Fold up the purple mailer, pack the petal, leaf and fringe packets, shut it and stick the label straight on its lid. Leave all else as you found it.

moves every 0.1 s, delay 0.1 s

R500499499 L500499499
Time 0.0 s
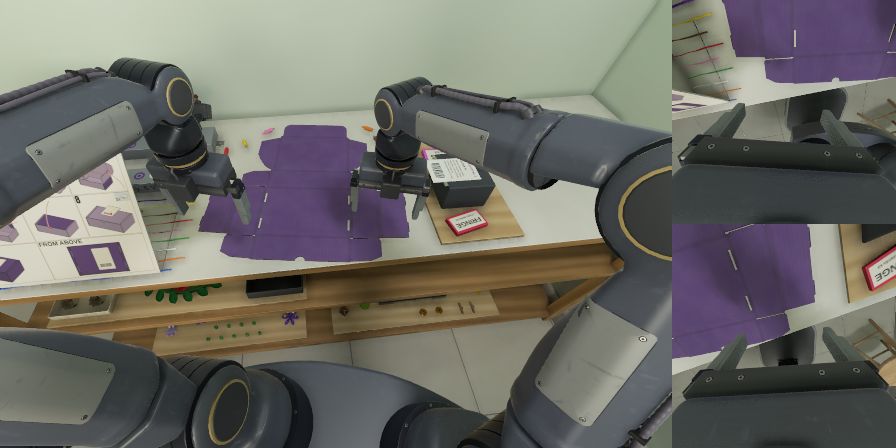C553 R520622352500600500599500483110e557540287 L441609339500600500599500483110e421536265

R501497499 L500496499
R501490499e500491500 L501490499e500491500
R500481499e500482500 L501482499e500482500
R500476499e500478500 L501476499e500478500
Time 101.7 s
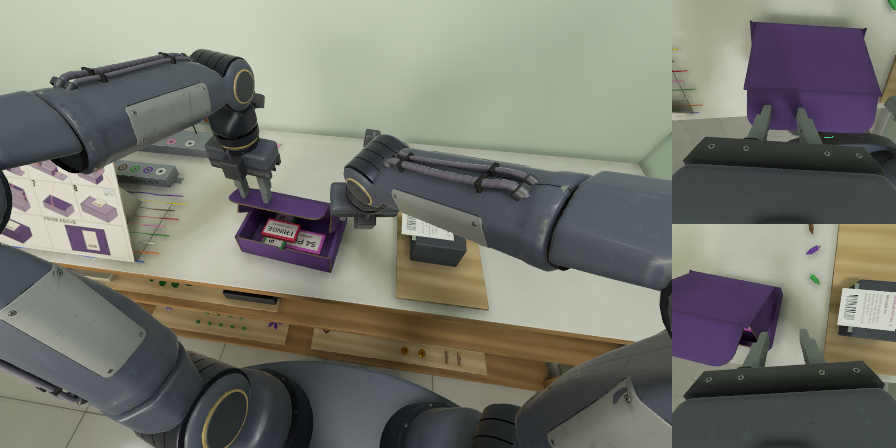C553 R506620349490591541599506510045e552533267 L456615354500600500596500471036e427536284

R501502513503465505500 L497518486
R501501513503464506507 L497519486
R501501512503464506500 L498519488
R500502513502464506508 L499515491
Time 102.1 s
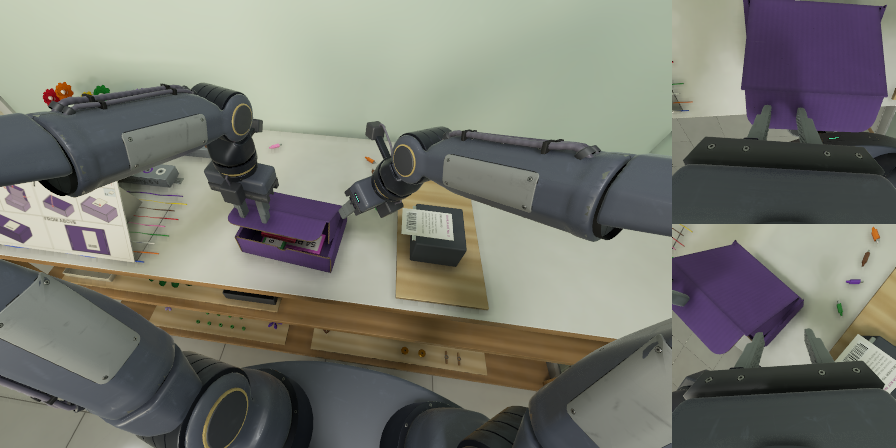C553 R506621355463587532580512559059e565537276 L455623348500600500596500471036e425536281

R498504514501464507500
R492507518499469511510 L500501498
R482512524493478515500
R472516527488488517507
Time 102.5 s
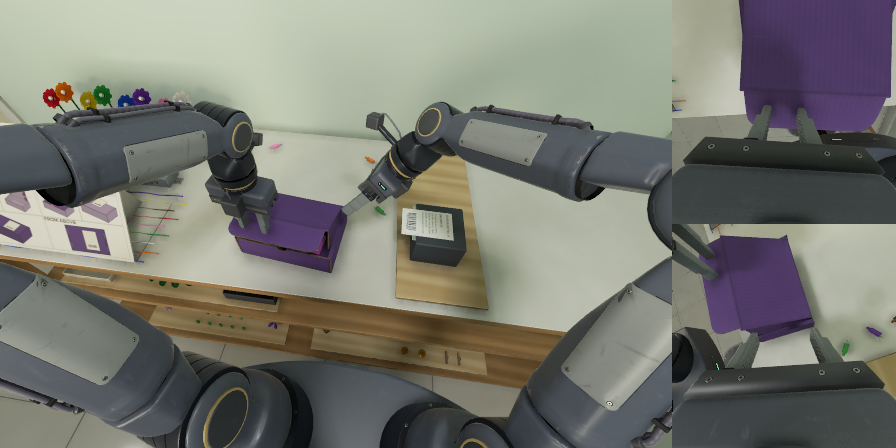C553 R504623361442581507538519590077e574547293 L454627346500600500596500471036e425536280

R467519528485497517500
R465519525483503516506
R466519522484505515500
R469517514489504511500
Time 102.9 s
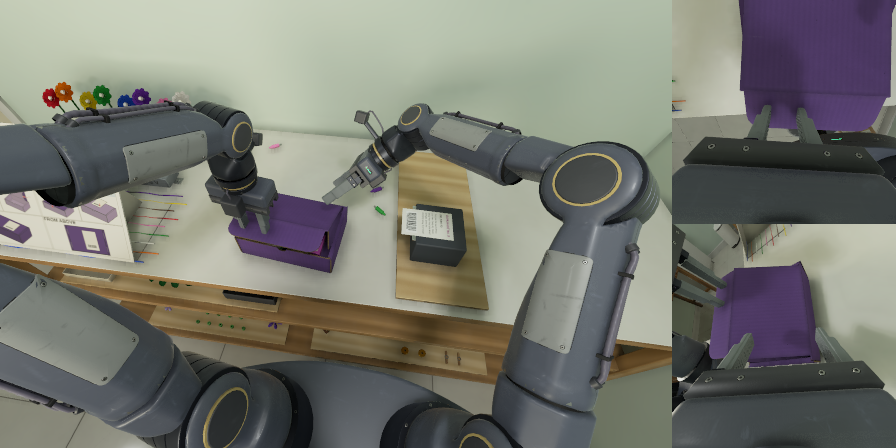C553 R490631373423562485522547586090e570569316 L454627345500600500596500471036e425536280

R475515504495502505500
R479511496
R481510494500501500500
R486508494
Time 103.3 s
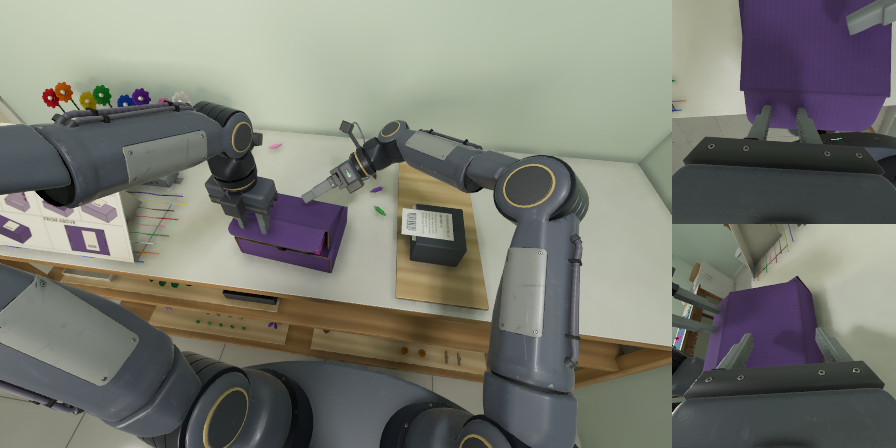C553 R479638377417553482519558579090e565580324 L454627345500600500596500471036e425536280

R494504497
hold
hold
hold
hold
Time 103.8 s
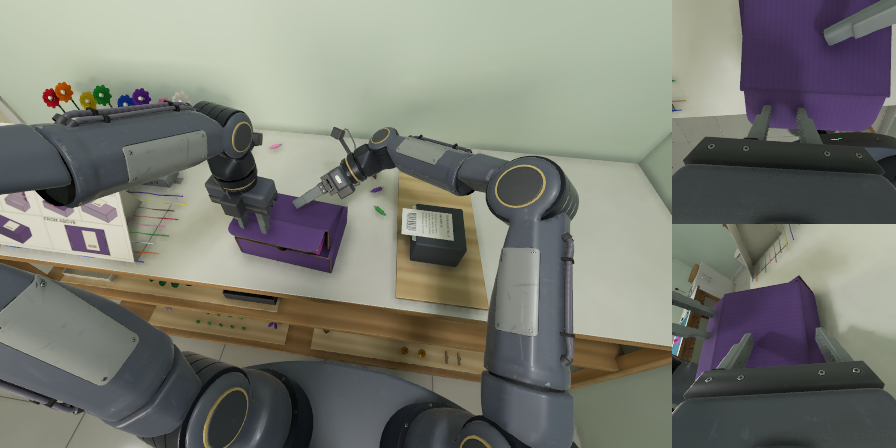C553 R475640375417553482520558579090e563581325 L455627345500600500596500471037e425536280

hold
R501499500
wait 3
R499499497 L500489493498500501503
R497499496499500501500 L500478486495499502516
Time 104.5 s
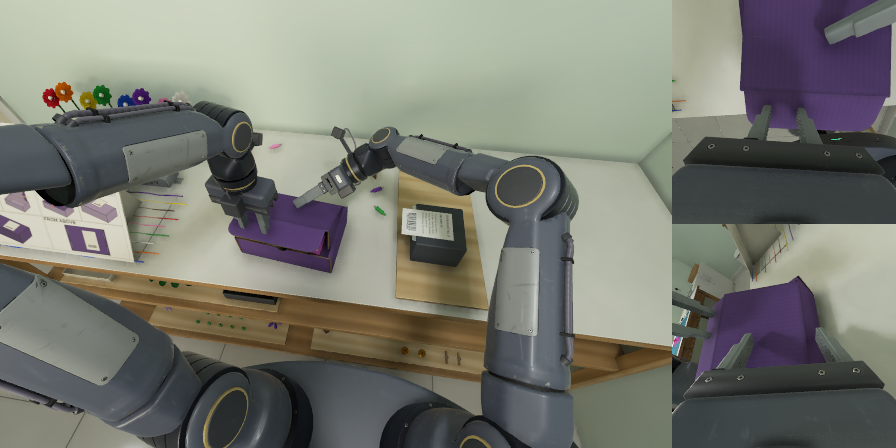C553 R475640376417553482520558579090e563581325 L455627345500600500596500471037e425536280

L504480480488499503500
L508489477480498505532
L512495476474497507500
L514498476472497508512
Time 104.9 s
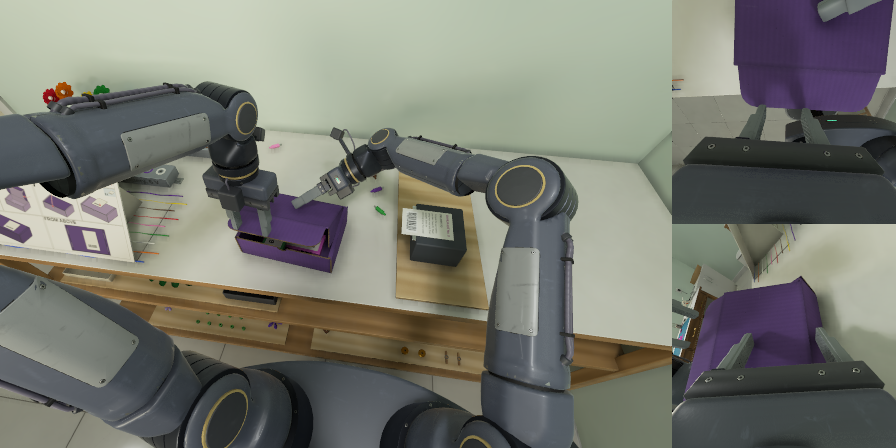C553 R474640375416552482519559579090e563581325 L456620338496598483596500473057e426536282

L513508484476498507500
R500499498 L511518495484499504500
L508517502492500502500
L504511505499500500500
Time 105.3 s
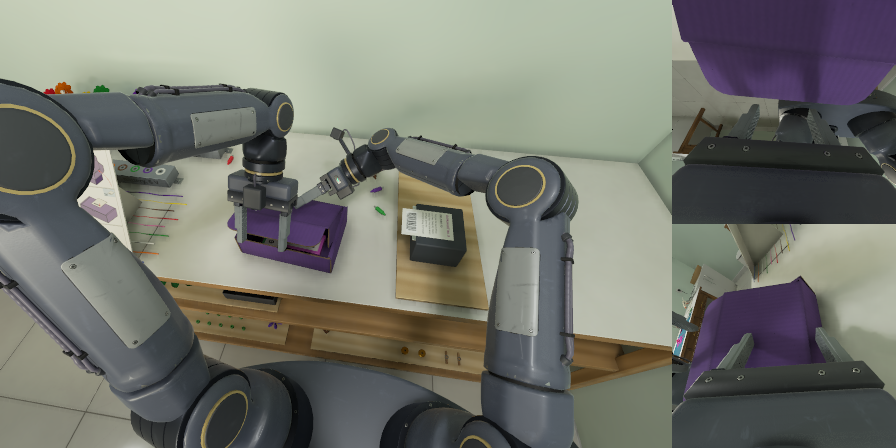C553 R474640375416552482519559579090e563581325 L461623332488586450597500476069e434539299

L501508503505500499500
L500509502508500498500
L500512501510500497500
L501514502512500497500
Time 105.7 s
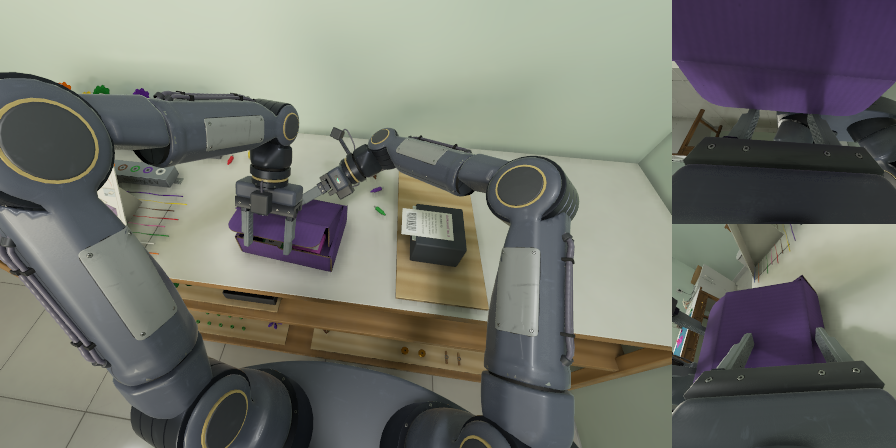C553 R474640375416552482519559579090e563581325 L462628333488587453597500476070e435540301

L501514504513499497500
L502514505513500497500
L502513507513500497500
L502512508513500497500
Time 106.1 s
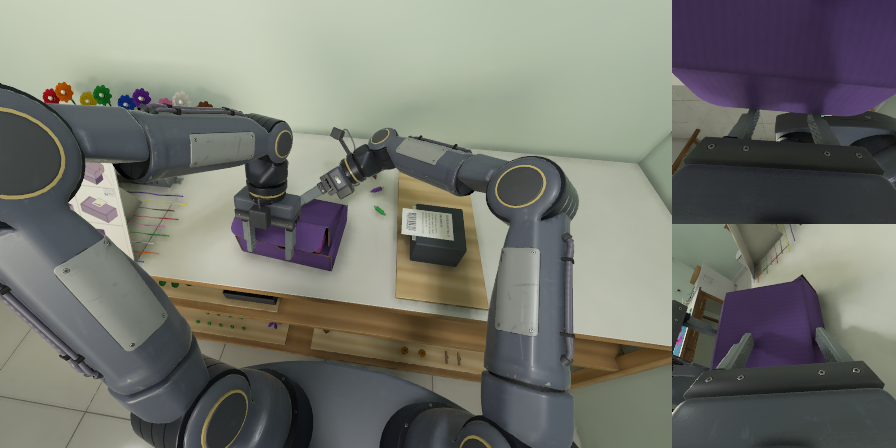C553 R474640375416552482519559579090e563581325 L463634334492595469597500476070e432538295

L503511509514500497500
L503511511514500497500
L503510512514499496500
L504509513514499496500
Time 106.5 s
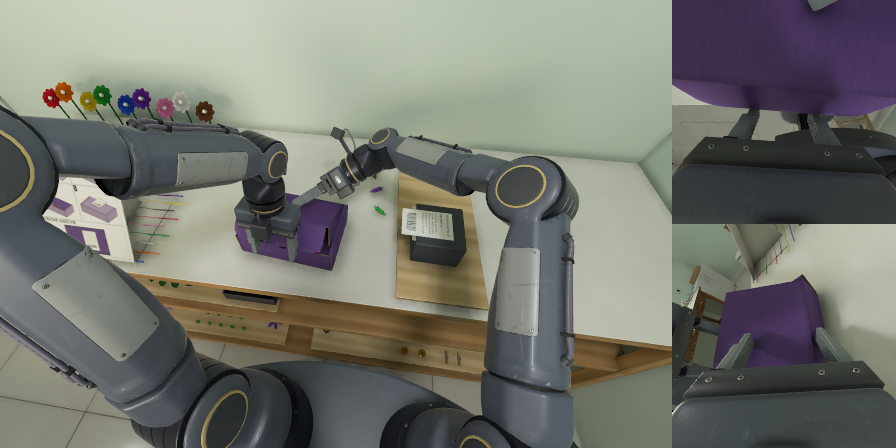C553 R474640375416552482519558579091e563581325 L464640338497599488597500476070e430537291

L504507514517500496500
L504506514519500496500
L503503513517500496500
R499501497501499499500 L503501510513500497500
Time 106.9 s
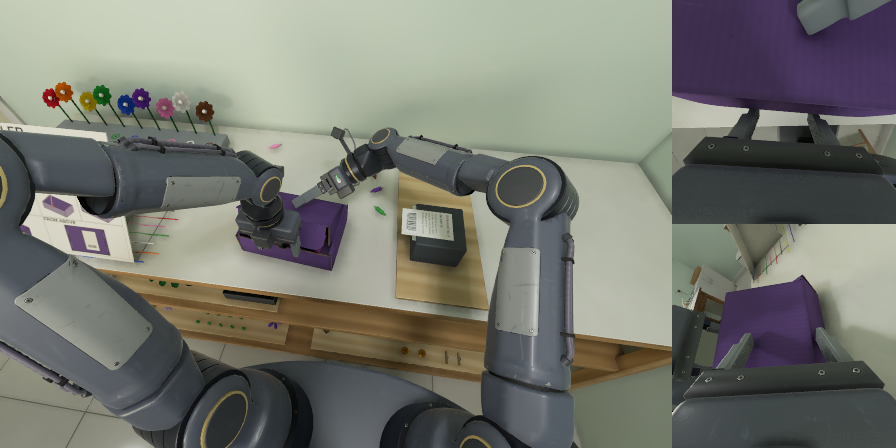C553 R474640375416552482519559579091e563581325 L465644343502599511597500476070e428536287

R499502496504499498500 L502500506508499498500
R499504495508500497500 L501499503
R499506494511499497500 L501498502
R499508493512499496500
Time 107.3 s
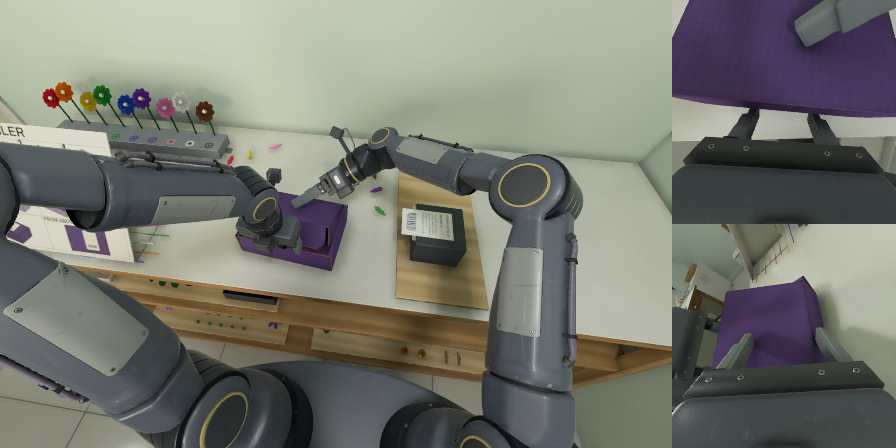C553 R474639375417554485521554581090e564579324 L465645346505597522597501476070e428536285

R499508494512499496500 L501497501501500499500
R499507495512499496500 L501497501
R499505495511500497500
R499504496509500497500 L500498500
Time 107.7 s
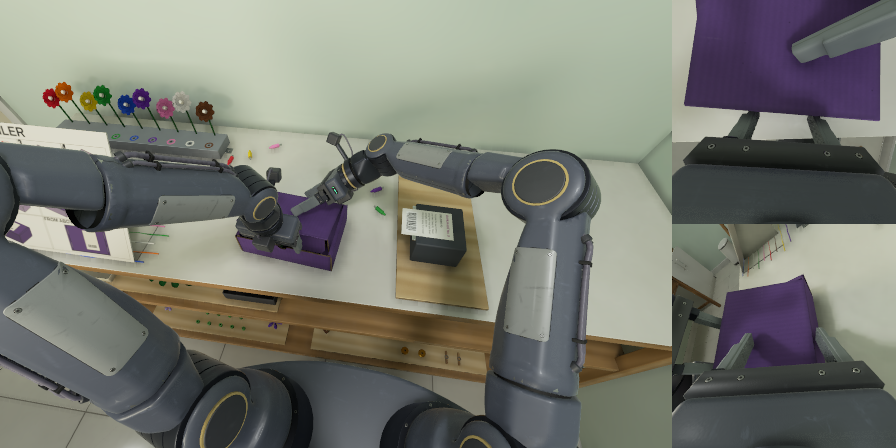C553 R474642374419559494522539589090e566575321 L465645346505597523597500476069e428536285

R500503496506499498500 L499495492
L496490485500500500489
L492482484497500501500
L488475486493499502481
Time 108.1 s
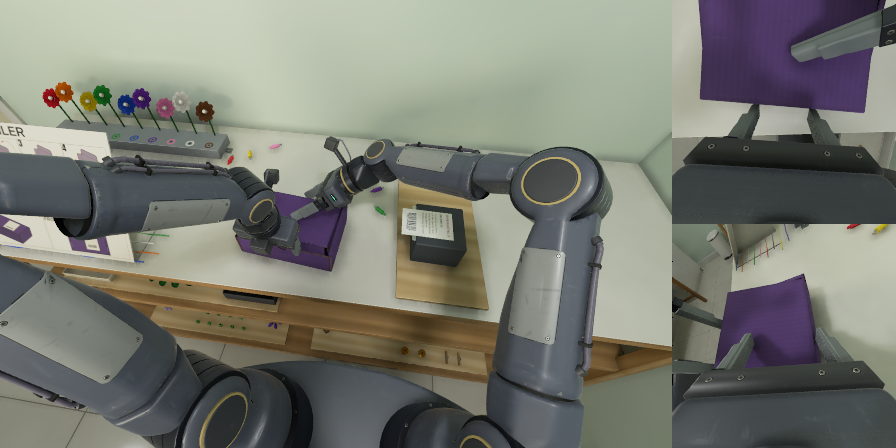C553 R474643373421561499523531592090e566573320 L465643343506597523597500476069e426536281

L489475491492500502500
R500500499 L492480494493500502500
L496488497495500501500
L498494499
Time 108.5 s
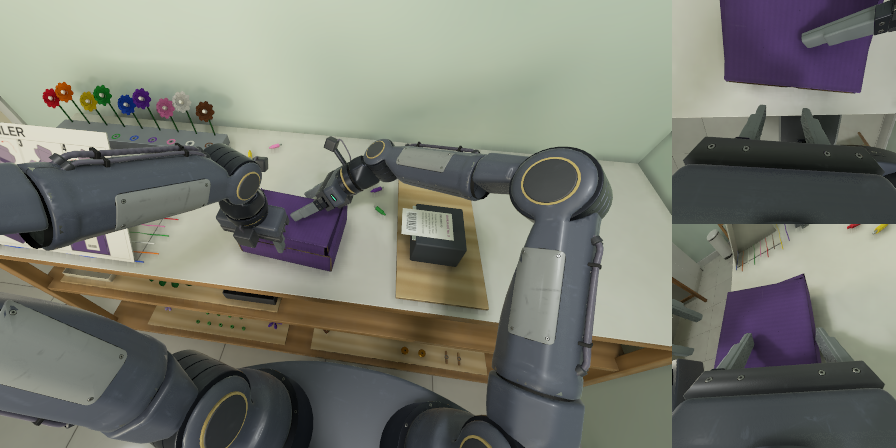C553 R474643373421561499522531592090e566573320 L460633339503599512597500476050e423536274

hold
hold
hold
L502501511497500501500
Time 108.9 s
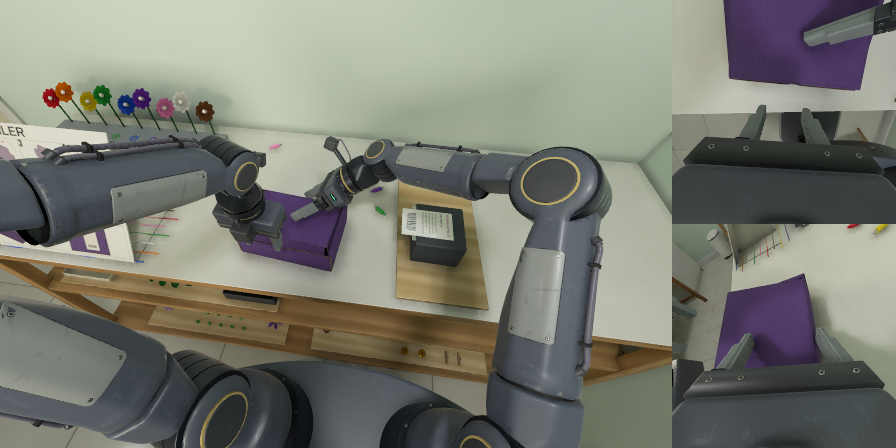C553 R474643373421561499522531592090e566573320 L459632339503599510597500476050e423536273

L504503523495500502500
L505507530494499502500
R500500499 L504510529494499502500
L502515517496500501500
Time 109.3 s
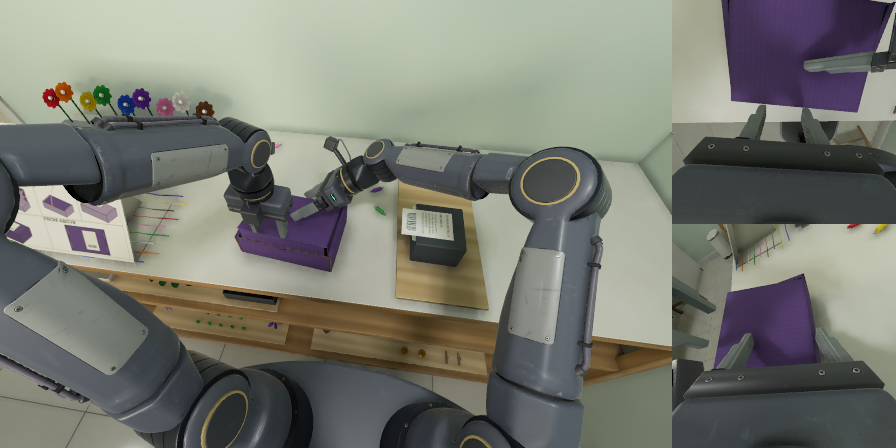C553 R474643373421561499522531592090e566573320 L461634349500600503597500477050e427536285

R502498499 L501519503
R512491501 L500519497
R523482503 L500517497
R528478504501500500500 L500516498
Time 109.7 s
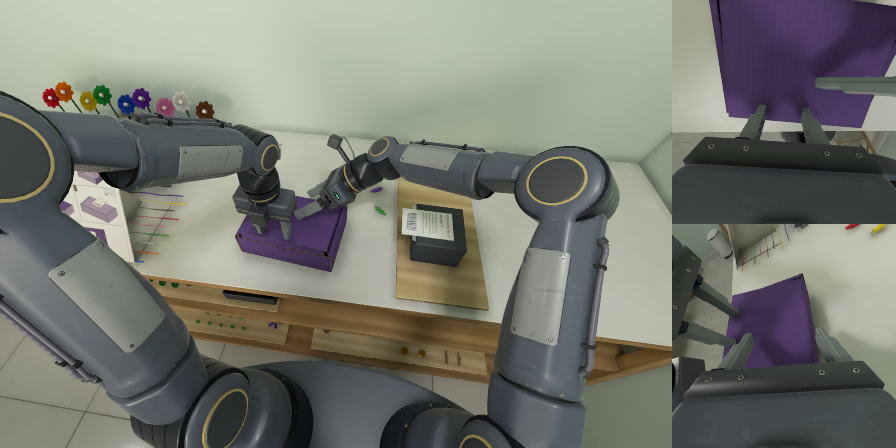C553 R477640373421561499523531592090e568572319 L461642351500600500597500476050e431538294

R525480503502499499500 L500512498
R516488502 L500507498
R505496500500500500500
hold
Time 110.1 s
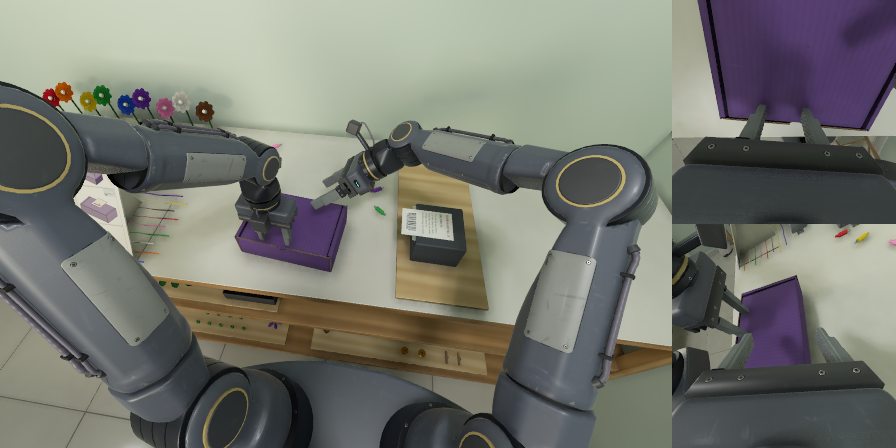C553 R486634375421562500522529593090e573568315 L461646351500600501597500477050e432539297

hold
R500499499
R501498499501499499490 L500498499
R508494496503491493500 L500488499
R515489494505482486479 L500476500500500500497
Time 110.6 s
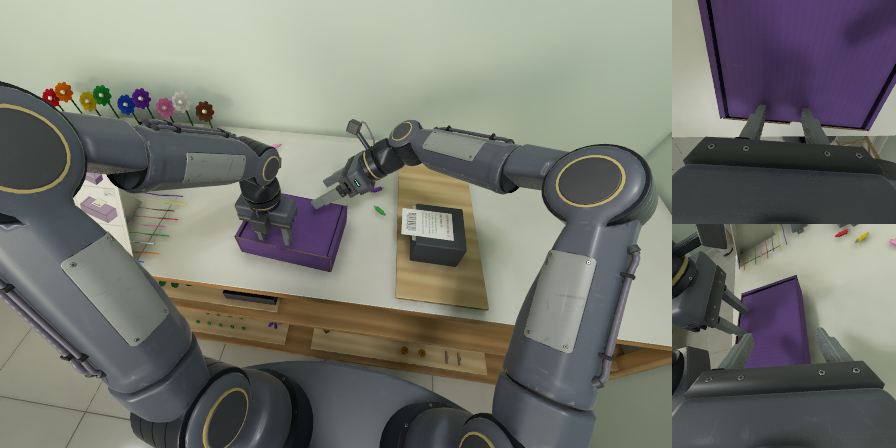C553 R486634374422563498520528594090e572568315 L461646351500600500597500477050e431539297

R518487493506478482500 L498471504499503500500
R519487492507477481469 L496473510497508500492
R520487492507476481500 L493480518495513500500
R520487492507477481486 L491490525494517500491
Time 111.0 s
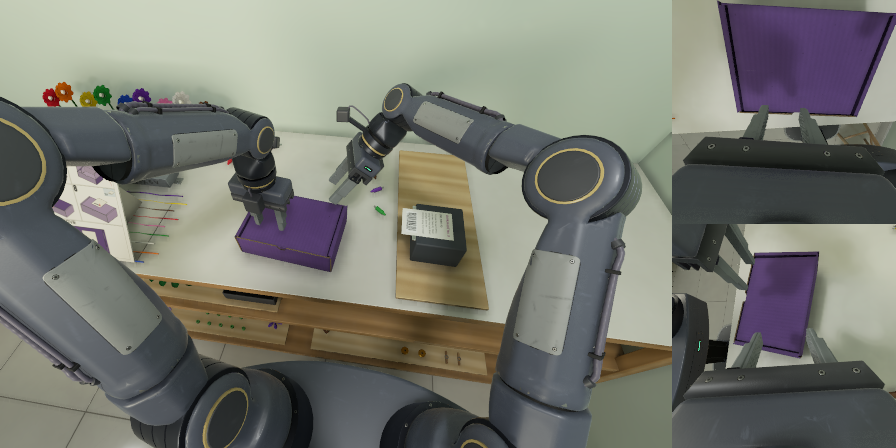C553 R494628372445582483494516598059e565564314 L460634355500600498595499469042e430538293

R520488492507476481500 L489494531493521500500
R519489492506476481493 L488494533492523500495
R519491492505476481500 L489495530493521500500
R519493491504476482494 L491496523495516500500
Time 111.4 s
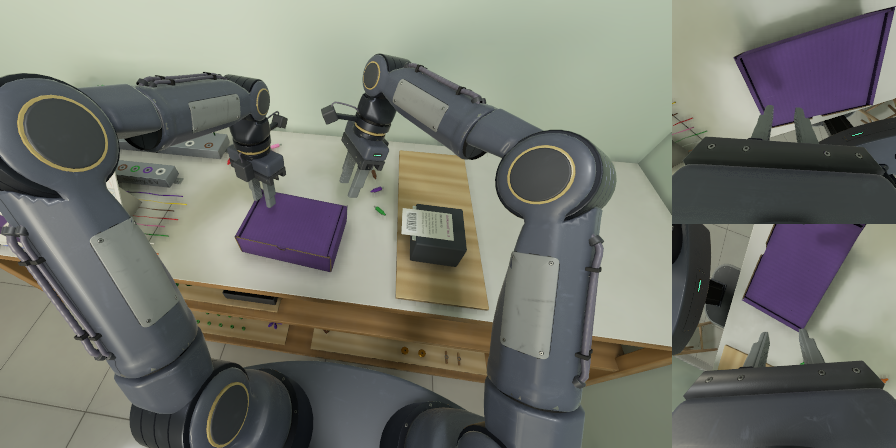C553 R503623369477595478464513592042e555561313 L455631368498599486581494441030e432543305

R519494491504476481500 L495497513498510500500
R518496491504476481497
R517498491503476481500 L500499499
R518500491502476481500
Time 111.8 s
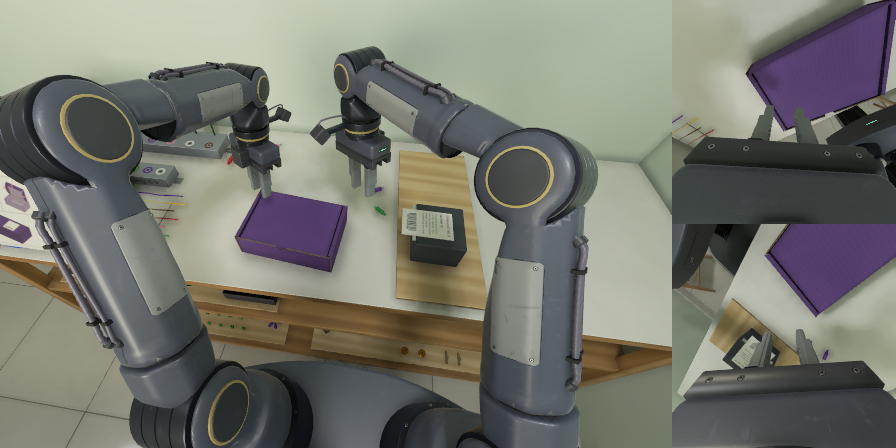C553 R511621365512598482438522575033e548558311 L453631373496599483573491432030e433547312

R518502491501476481500
R517503491500476481500
R516504491500476481500
R516505491500476481500
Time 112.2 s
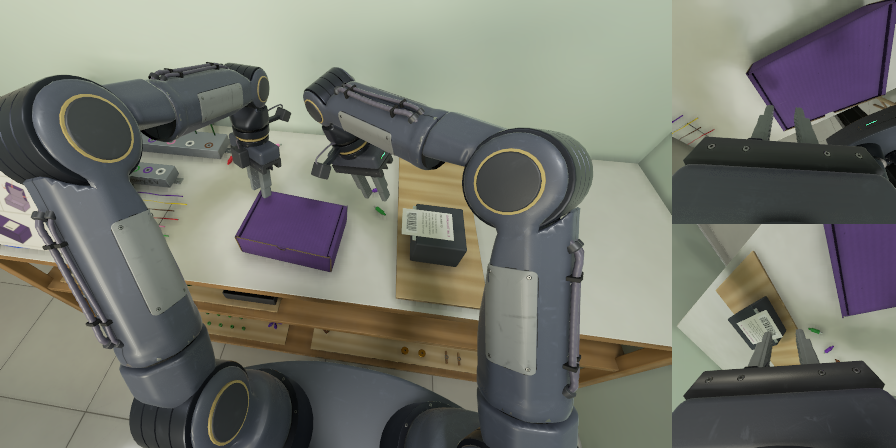C553 R518623362544589493424542549033e542555308 L453631373496599484573491432030e433547312

R517506491500476481500
R517507492500477482500
R518513492499478483500
R519520494499481485500e494497495
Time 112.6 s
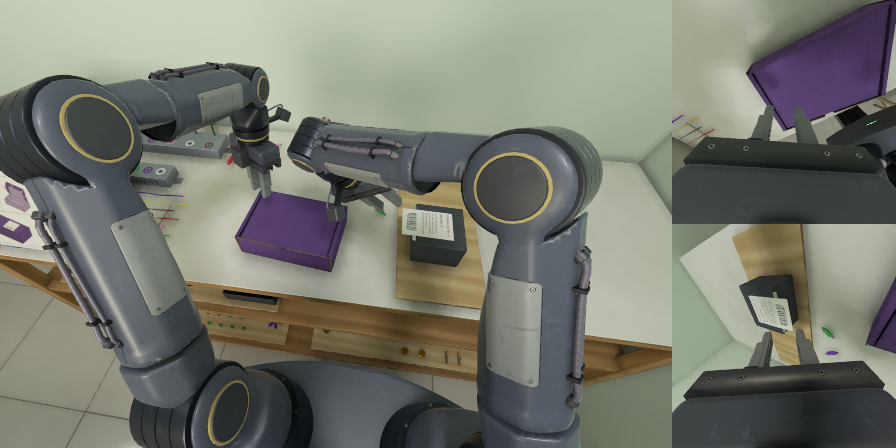C553 R526626359567573514426564521033e540551303 L453631373496599484573491432030e433547312

R517523498500489491500
R513523500
R508516501
R504507500500500500500
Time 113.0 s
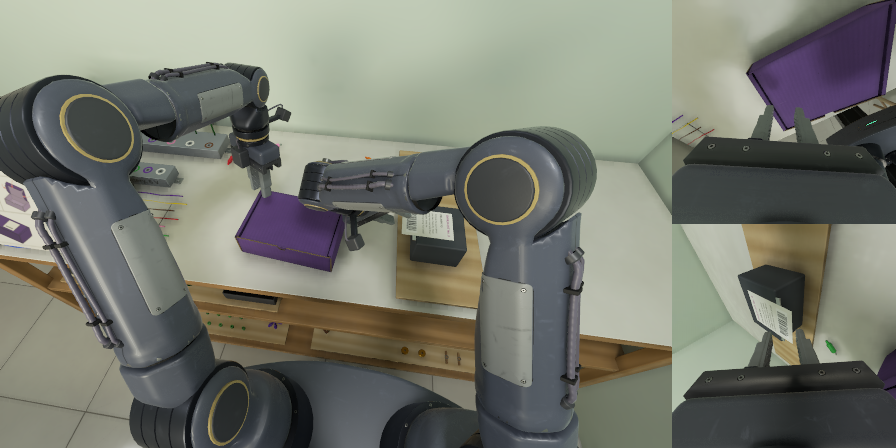C553 R532636358572565523431572511033e538552303 L453631373496599484573492432030e433547312

L500499499
hold
hold
hold
R506505501
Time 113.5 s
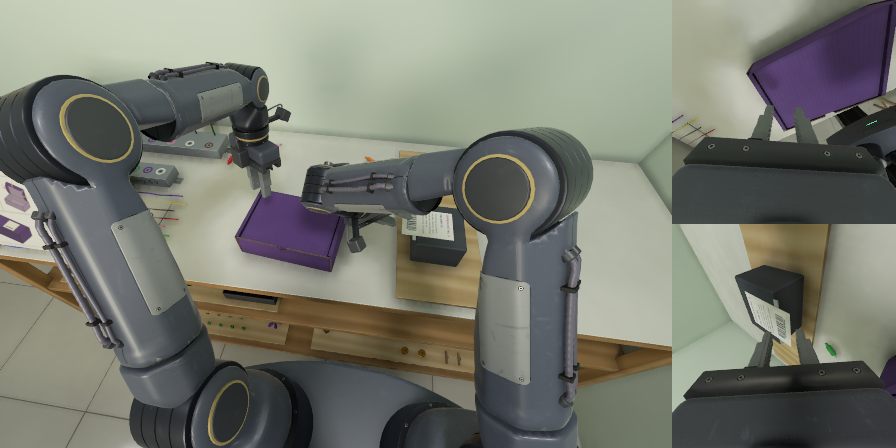C553 R532637359572565523432572511033e538552304 L453631373496599484573492432030e433547312

R513511504
R515510504
R514505503
R511496501
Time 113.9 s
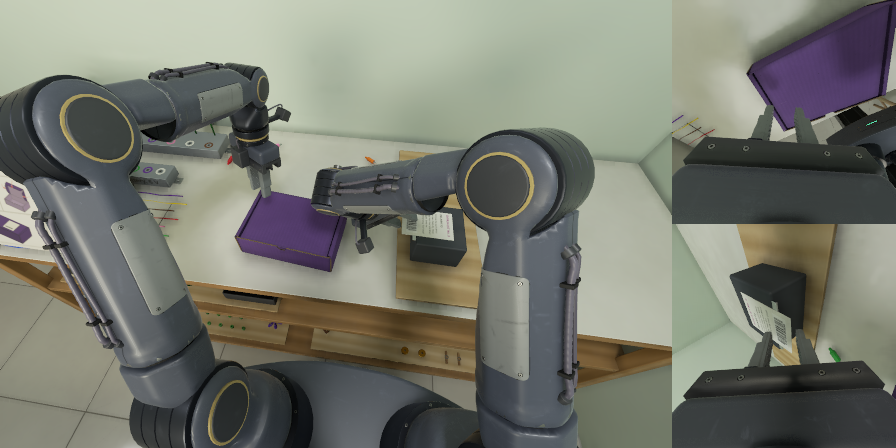C553 R537640360572565523431572511033e540553305 L453631373496599484573492432030e433547312

R507490499500500500467
R502490498
R500495499
R499497500
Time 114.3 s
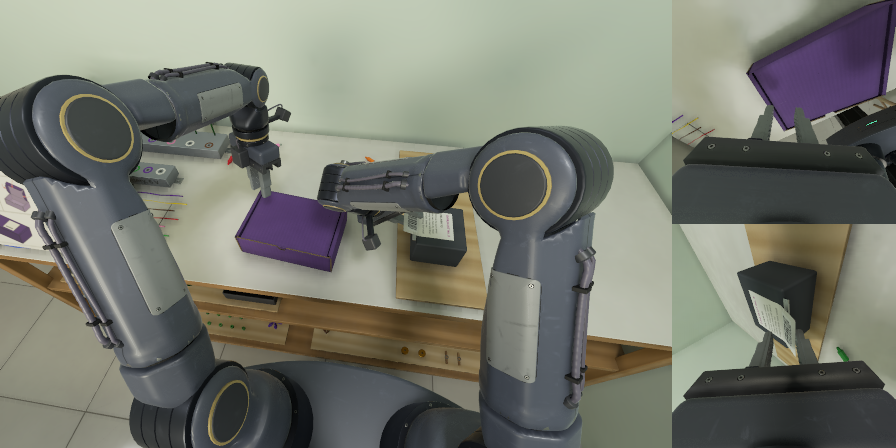C553 R539638361572565523431572511024e542552304 L453631373496599484573492432030e433547312

hold
hold
hold
R500485498
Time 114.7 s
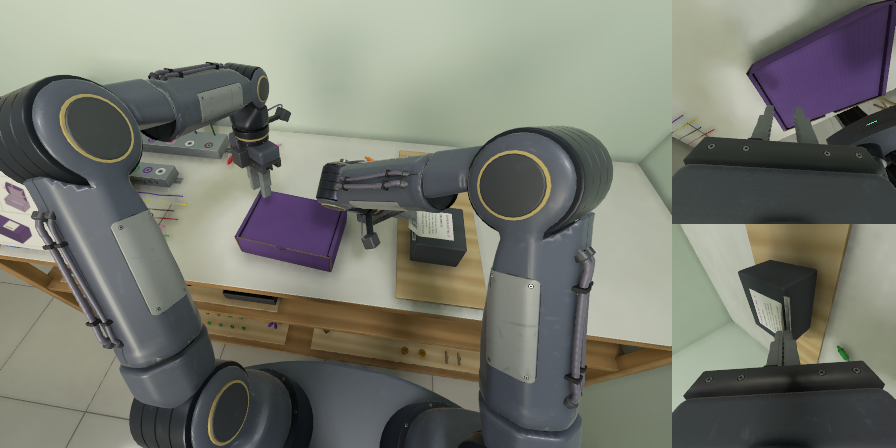C553 R539637361572565523432572511000e542552304 L453631373496599484573492432030e433547312

R500470498
R498463499
R497463499500498500500
R488469499500492499500
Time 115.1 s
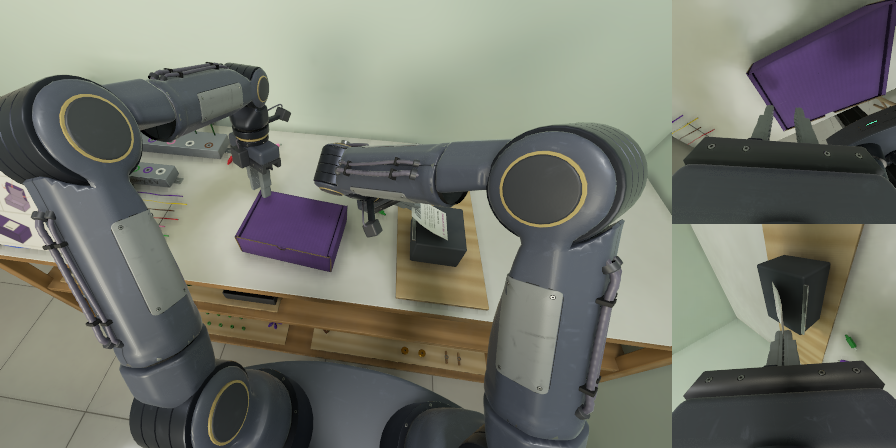C553 R538625361572565523431572510000e544548300 L453631373496599484573492432030e433547312

R476480498501485499500
R465489498501478498500
R459496498500474497500
R459500497500474497500
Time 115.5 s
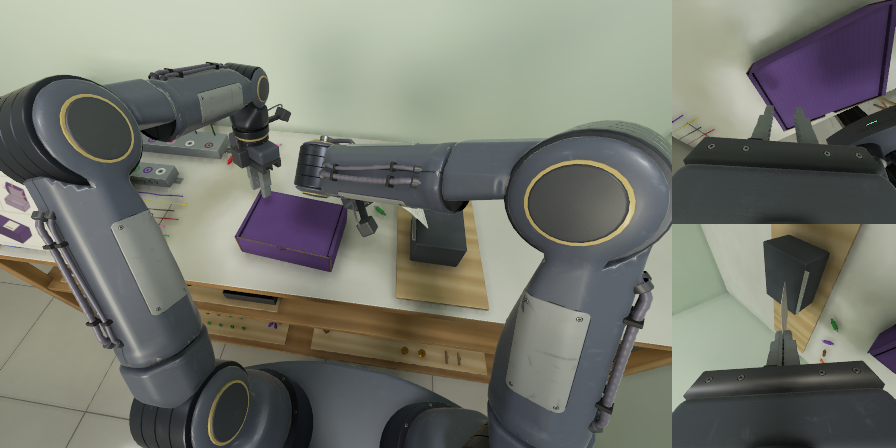C553 R527617360565563542433574493000e544544294 L453631373496599484573492432030e433547312

R460501497501474498500
R463502498501476498500
R464502498501477499500
R464503498501476499500
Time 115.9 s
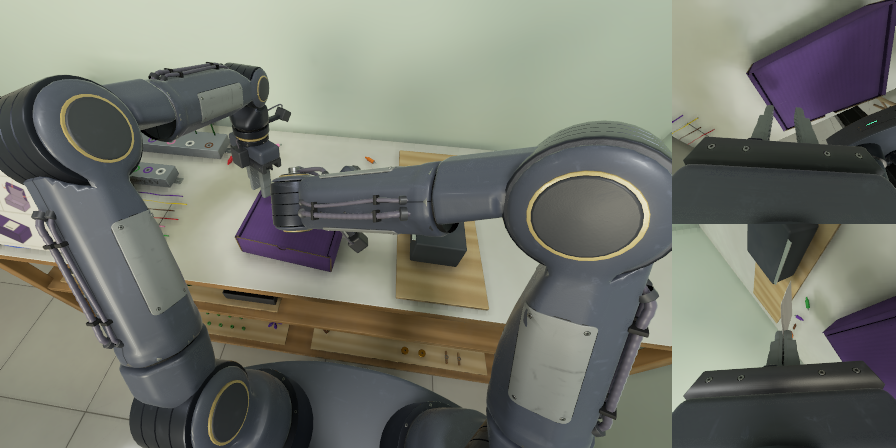C553 R509618360548561564443576470000e541542291 L453631373496599484573492432030e433547312

R464502498502475498500
R466502499502477499500
R466503499501477499500
R464505501502475499500
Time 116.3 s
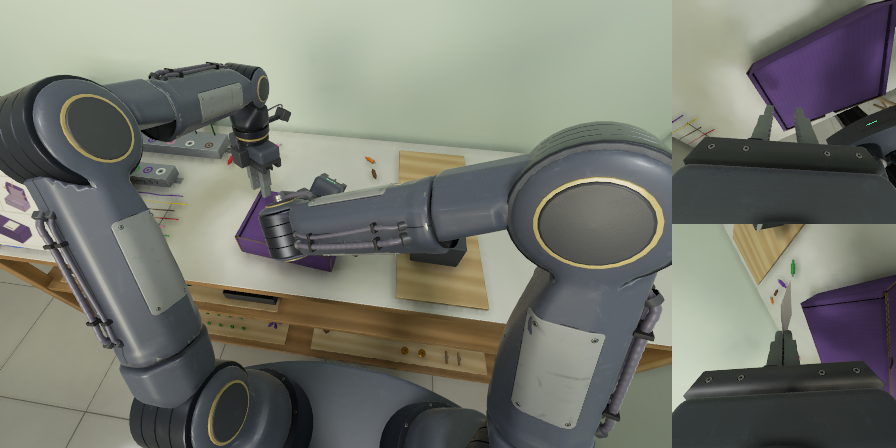C553 R493619359523558578459578453000e540542289 L453631373496599484573492432030e433547312

R461506502502473499500
R465506502502475499500e504504509
R471506502502479500500
R482504502501486500500
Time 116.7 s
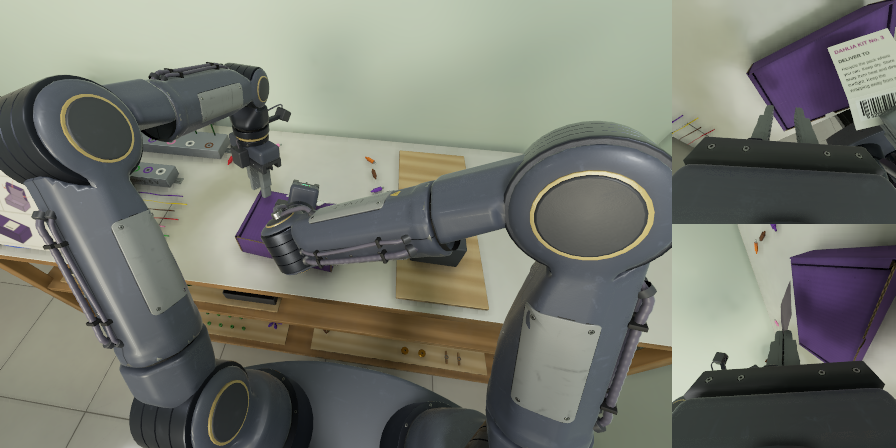C553 R477622360493556583480581444000e541543291 L453631373496599484573492432030e433547312

R492501500500493500500
hold
hold
hold
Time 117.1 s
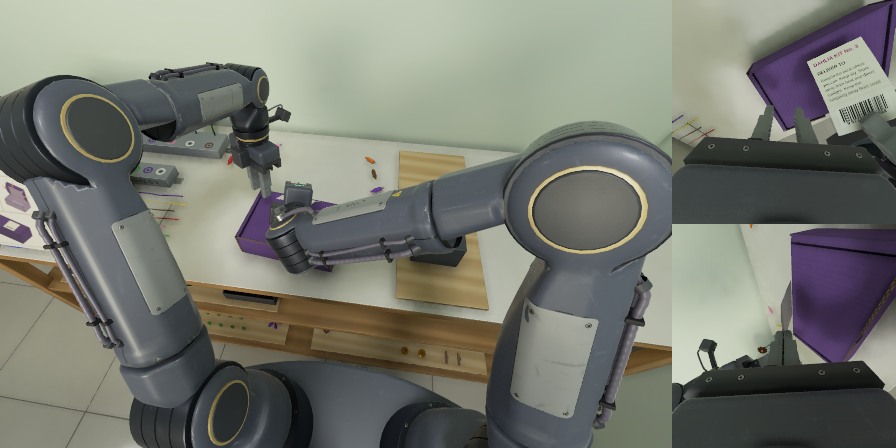C553 R474623361485556582486581443000e541543293 L453631373496599484573492432030e433547312

R500510498 L511503499
R499519497 L522506499
R499521492 L527507500
R498519488 L528507500
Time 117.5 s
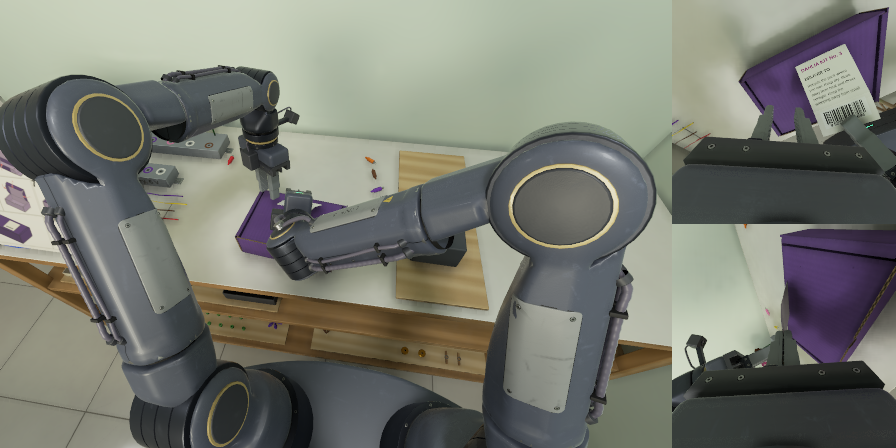C553 R473629360485556582486581443000e539545294 L459633374496599484573492432030e435547314

R498518488 L527507499500501500500
R499517490 L526508499
R499516493 L526508499
R499515494 L525509499
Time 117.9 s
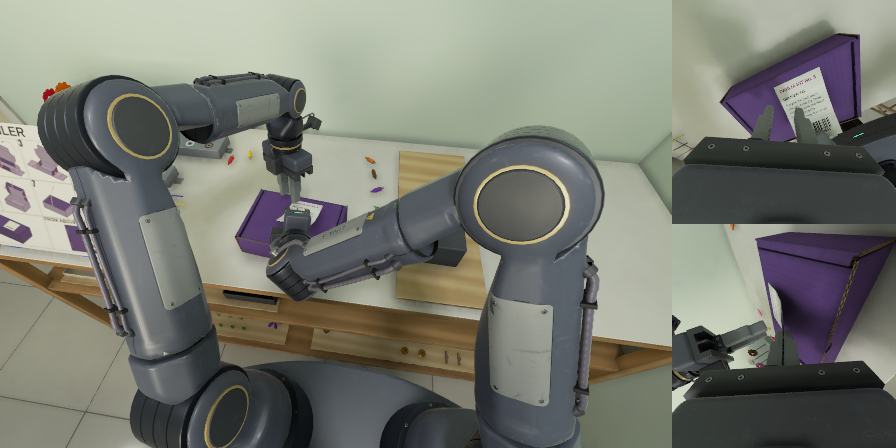C553 R472637356485555582486581443000e535547297 L470637374496599483572492431030e440549317

R500508497 L518511499
L510514498
R501500499 L504516497500500500500
L500515496
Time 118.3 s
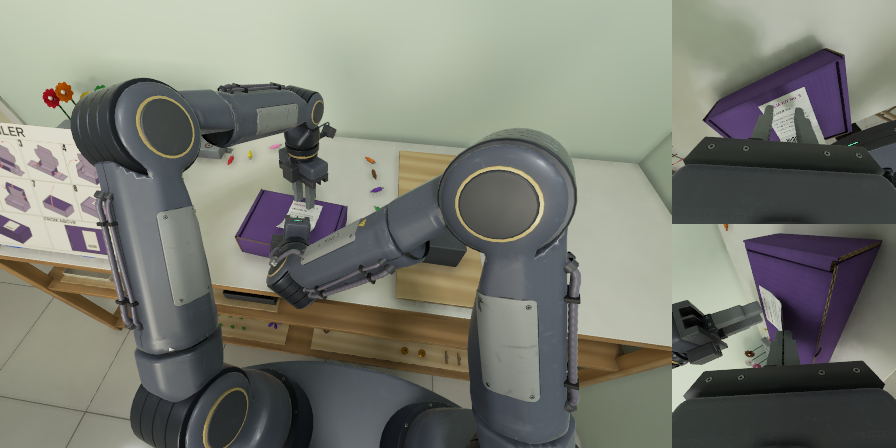C553 R472640355485555582486581443000e532549299 L477642374496599483572491431030e444551321

L499509498
L500503498
R500499499
hold
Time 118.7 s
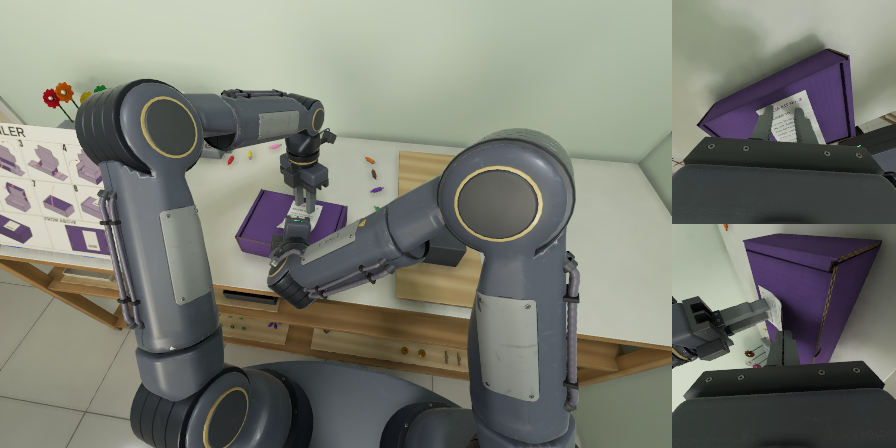C553 R472640355485555582486581443000e532549299 L477645373496599484572492431030e445552322

R500499499501500500516
hold
hold
hold
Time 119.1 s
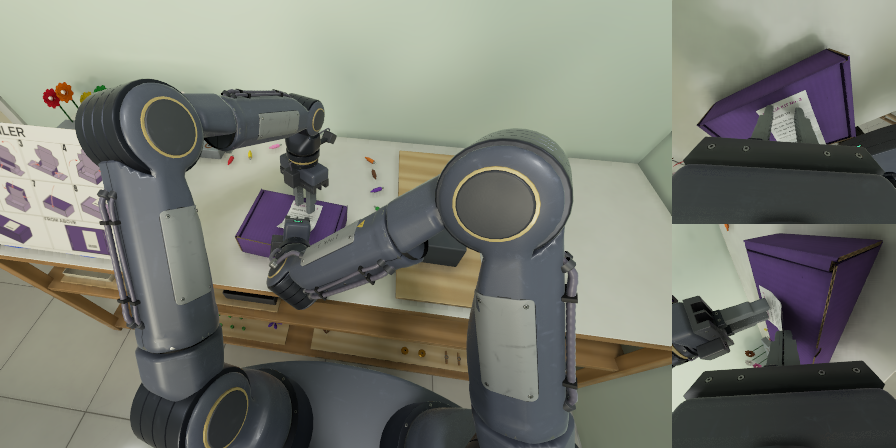C553 R472640355485555582486581443000e532549299 L477645373496599484572492431030e445552322

hold
hold
hold
hold
hold
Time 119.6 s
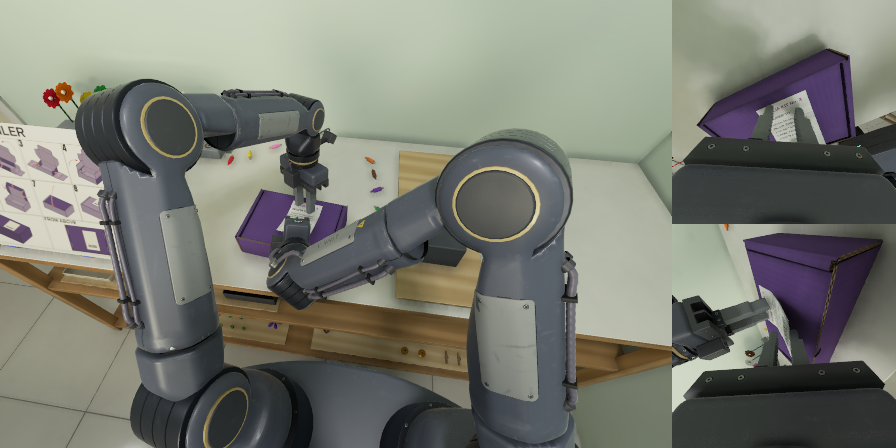C553 R472640355485555582486581443016e532549299 L477645373496599484572492431030e445552322

R501499499
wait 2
R500499498
R498498489
R495497478
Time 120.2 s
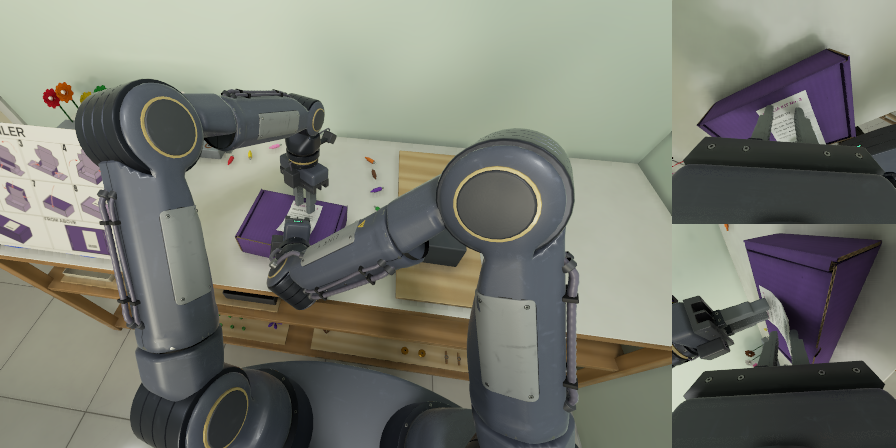C553 R472640355485555582486581443016e532549299 L477645373496599484572492431030e445552322

R495496472
R498494471
R508488471499500500500e510489486
R520482473498501501508 L500502499
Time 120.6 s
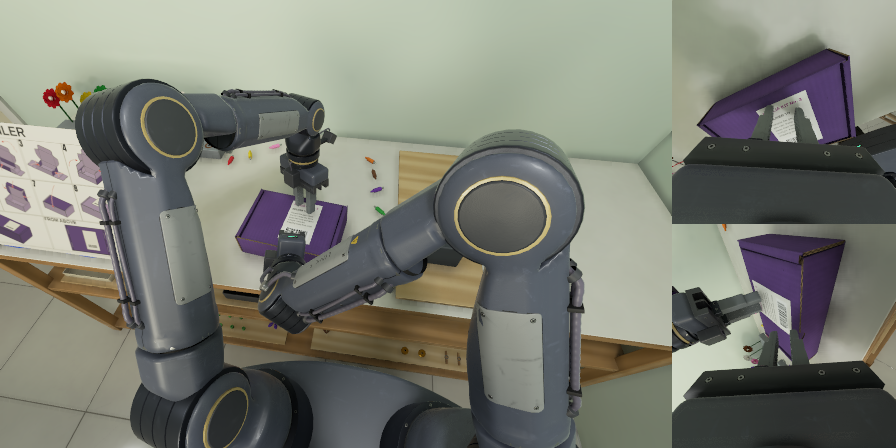C553 R470638344485555582486581443016e529547294 L477645373496599484572492431030e445552322

R527482478496504505500 L500498499
R530485484493508508517 L499494497
R530489489490510509500 L497493486
R527491492490510510509 L495494476
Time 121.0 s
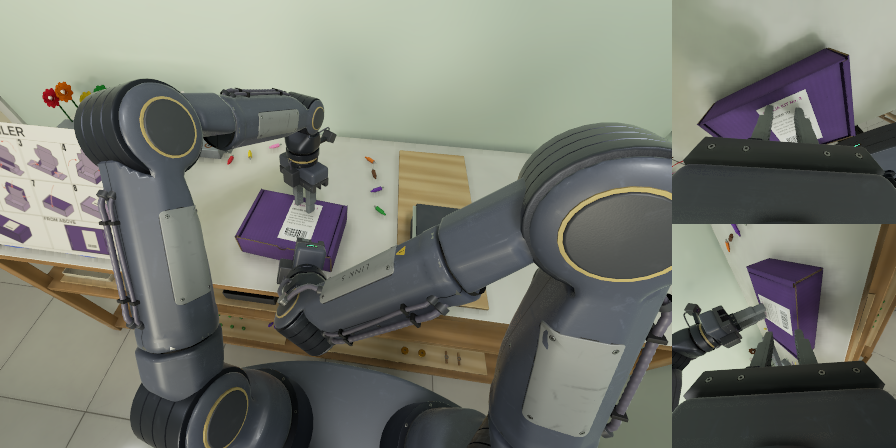C553 R481631334486559579477576439033e542539286 L476644373496599483572492431030e444551321

R527492493490510511500 L495497476
R526493494490510510508 L496501483
R526493494490510510500 L498507490
R523493494491508509500 L499510496
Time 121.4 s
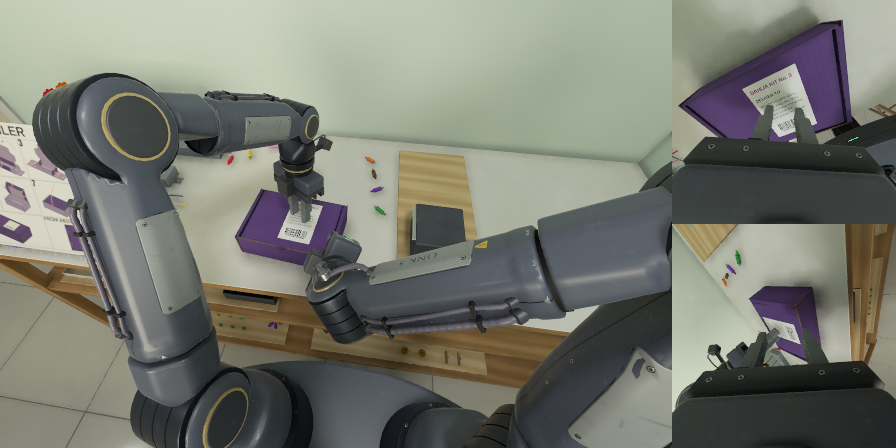C553 R492628332488569571456561434050e557536277 L474643364496599483572491431030e441547315

R514495496495505505500 L500507499
L500502500
R499500500499500500500 L500498500
L500493498
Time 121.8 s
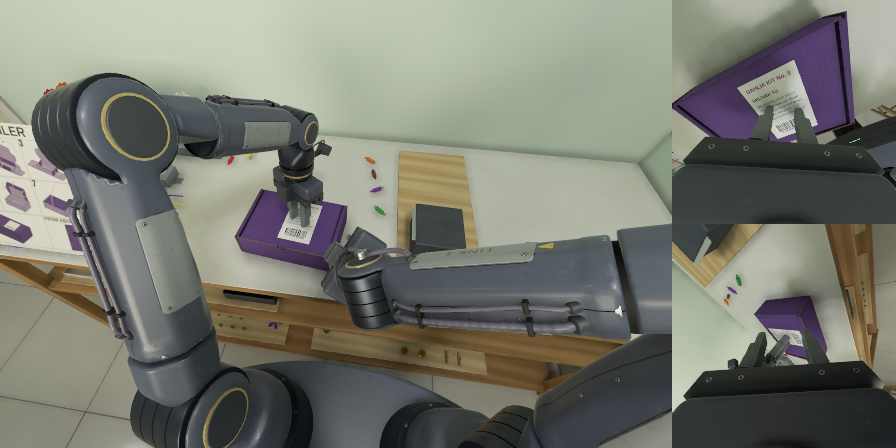C553 R499626330487574566446551433050e564535271 L474645364496599484572492431029e441547316

L497490487
L494490476
L495497477
L497504484
